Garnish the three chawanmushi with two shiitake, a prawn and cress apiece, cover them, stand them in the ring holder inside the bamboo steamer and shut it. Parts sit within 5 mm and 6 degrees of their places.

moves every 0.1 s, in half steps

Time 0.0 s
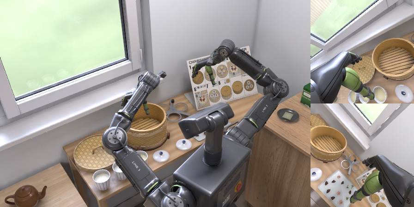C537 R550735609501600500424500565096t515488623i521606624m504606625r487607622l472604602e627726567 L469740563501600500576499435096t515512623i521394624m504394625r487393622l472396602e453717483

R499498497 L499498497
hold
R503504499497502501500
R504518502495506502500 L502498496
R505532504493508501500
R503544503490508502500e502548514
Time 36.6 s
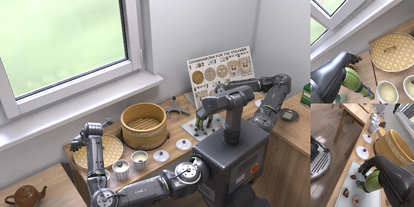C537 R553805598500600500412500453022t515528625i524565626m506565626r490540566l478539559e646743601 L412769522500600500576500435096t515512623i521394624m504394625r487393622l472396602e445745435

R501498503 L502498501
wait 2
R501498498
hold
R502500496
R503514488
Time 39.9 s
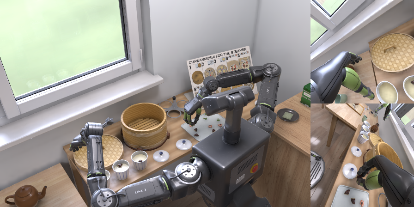C537 R533785584500600501408501462008t515534625i524557626m507559626r491541563l479539557e629728606 L412769523500600500576500435096t515512623i521394624m504394625r487393622l472396602e445745436

R399492446499512502500e387444508
R399494446499514502500e381446497
R401494447499514502500e381450486
R399494446499512502500e382454475
R401494447501512503500e384460465
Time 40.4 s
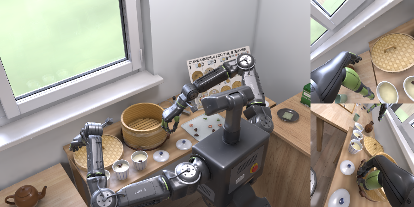C537 R505783570501600500404501473008t515534625i524557626m507559626r491541563l479539557e596713604 L412769523500600500576500435096t515512623i521394624m504394625r487393622l472396602e445745436

R401494447501512503500e388468456
R401492447499514502500e393476450
R401492447499514502500e398486445
R401496447501512503500e401496442
R409516453501512503500e407508443
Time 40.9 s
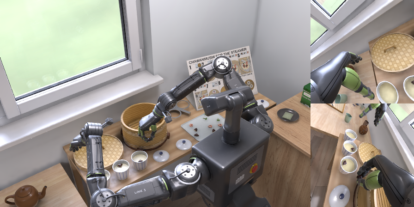C537 R477782555501600500401501485008t515534625i524557626m507559626r491541563l479539557e566708590 L412769523500600500576500435096t515512623i521394624m504394625r487393622l472396602e445746436

R423534461499510502500e417528456
R453546477499506502500e442542483
R482546492e467542500
R497528501e487526505
Re495512502
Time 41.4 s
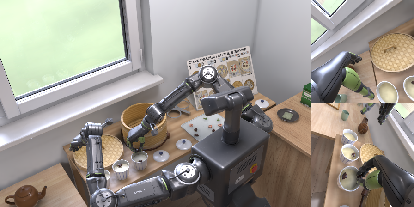C537 R466792549500600500401500489008t515534625i524557626m507559626r491541563l479539557e553716585 L412769523500600500576500435096t515512623i521394624m504394625r487393622l472396602e445745436

hold
Rt502505498l500500499
R503500499
R517508492
R529516485
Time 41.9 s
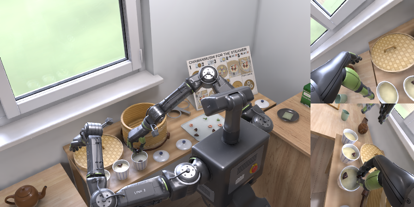C537 R467793548500600500401500489008t516535625i524557626m507559626r491541563l479539556e553716585 L412769523500600500576500435096t515512623i521394624m504394625r487393622l472396602e445746436

R525524487498502499500e498512505
R511528494496502494500e493536516
R504518500492500483500t500505499
R504506502487500476500
R504500500486500474500
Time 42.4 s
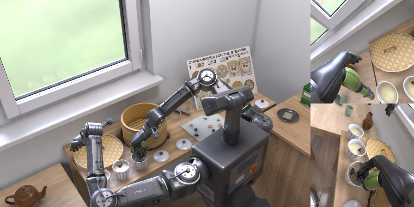C537 R470799546511599494401510490008t515534625i524557626m507559626r491541563l479539556e552723588 L412769523500600500576500434096t515512623i521394624m504394625r487393622l472396602e445745436

R505500498487498476500
R505498498491498487500
Rt500504499
Rt500501500i500499500m500499500
R500498500t500499500i500501500m500501500
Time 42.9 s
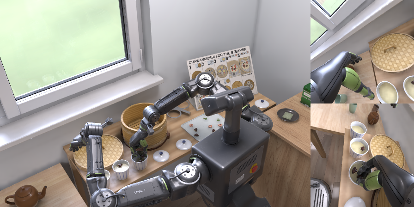C537 R471799546522597487403521488009t515534625i524557626m507559626r491541563l479539556e550728589 L412769523500600500576500434096t515512623i521394624m504394625r487393622l472396602e445745436

Rt500497500i500503500m500503500
hold
Rt500499500i500503500l500500501
R503492499i500502500
R504472500
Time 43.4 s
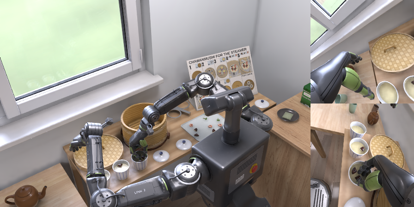C537 R471799546522597487403521488014t515532625i524561626m507562626r491541563l479539557e550728589 L412769523500600500576500435096t515512623i521394624m504394625r487393622l472396602e445745436

R506448501r500500501
R518422508502492501500m500499500r500500502l500500501
R538410522502482501500t500496499i500505499m500504499l500500502
R565436540500466504500t500493499i500507499m500507499r499500502
R589474555501454507500t500494500i500506500e578516561
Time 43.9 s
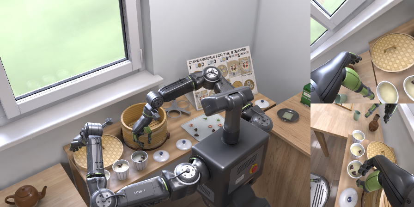C537 R478781550521597492405519475021t515529624i524565625m507565625r490541565l479539559e560723595 L412769522500600500576500434096t515512623i521394624m504394625r487393622l472396602e445745436

R601502563501450507500e586530563
R604514562501448507500e586544558
R604520562501446507500e587550550
R602520561499448506500e585552540
R603522564499448506500e583550531
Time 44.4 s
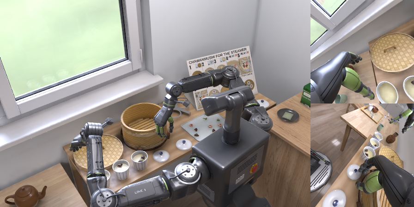C537 R505784568516599502427513433028t515525625i524568626m507569625r490540566l478539559e585734610 L412769523500600500576500434096t515512623i521394624m504394625r487393622l472396602e445745436

R603522564499446506500e584544523
R603522564498448505500e579538514
R605522565496448505500e576536508
R603522564496446505500e573530502
R603522564496446505500
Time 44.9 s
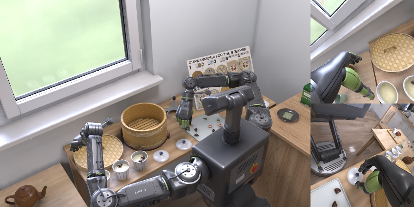C537 R533790586507600506467508406028t515525625i524568626m507569625r490540566l478539559e608744613 L412769523500600500576500434096t515512623i521394624m504394625r487393622l472396602e445745436

R603522564497448503500
R603522564497448503500
R602522566495448502500e548514491
R602522566495448502500e544508489 Le501496498
R601524563495448502500e540508489
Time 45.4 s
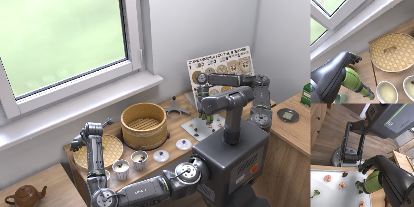C537 R560796604500600503515503401028t515525625i524568626m507569625r490540566l478539559e624749611 L412769523500600500576500434096t515512623i521394624m504394625r487393622l472396602e445745436

R592530559494452499500
R563540540496468498500
R533544519498484499500
R513530506501492498500
hold
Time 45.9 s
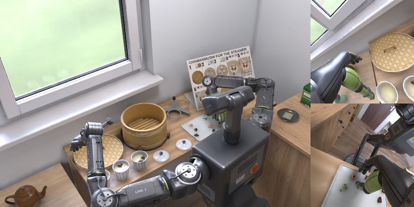C537 R574805613500600499540499409028t515525625i524568626m507569625r490540566l478539559e629753609 L412769523500600500576500435096t515512623i521394624m504394625r487393622l472396602e445745436

hold
R503498499
R504500500
R509510500500498500500
R515520500500496500500
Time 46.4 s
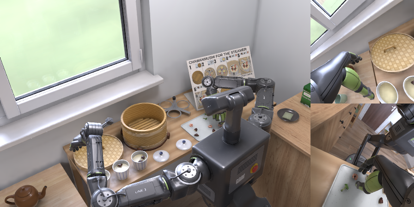C537 R575806613500600499541499409028t515525625i524568626m507569625r490540566l478539559e630753609 L412769523500600500576500434096t515512623i521394624m504394625r487393622l472396602e445745436

R513524499
R508522497502498501500
R503512499
hold
hold
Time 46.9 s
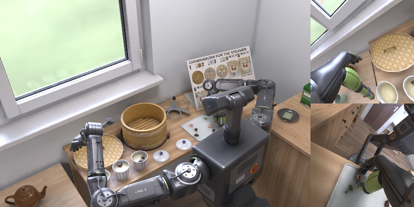C537 R577811613500600500543500410028t515525625i524568626m507569625r490540566l478539559e631755609 L412769523500600500576500434096t515512623i521394624m504394625r487393622l472396602e445745436

Rt500506500i500494500m499495500
hold
Rm500495500
Rt500503499m500499500
Rt500503499i500498500m500499500r500500499l501500499
R498498504t500501500i500499500m500498500r500500501l500500501
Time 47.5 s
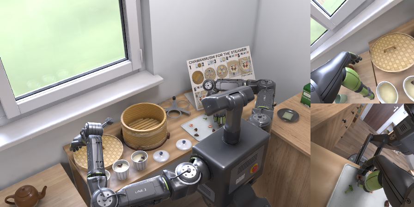C537 R577811613500600500543500410015t515532624i524562626m506563625r490540565l479539559e631755609 L412769523500600500576500435096t515512623i521394624m504394625r487393622l472396602e445745436

R497498507t500493500i500506500m500505500
R498498505r500500501l500500501
Ri500506500
hold
hold
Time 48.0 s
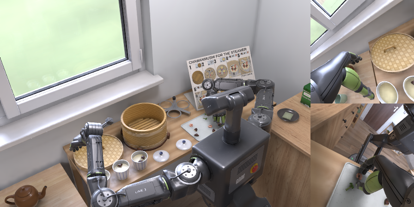C537 R576811614500600500543500410027t515526624i524568626m506568625r490540566l478539560e630755609 L412769523500600500576500434096t515512623i521394624m504394625r487393622l472396602e445745436

hold
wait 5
R506506496500496500500t500501500i500498500m500499500r500500499l501500499
R507512494498494499500
R506510496498496499500t500504500i500494500m500495500
R503504499500498500500i500494500m500495500
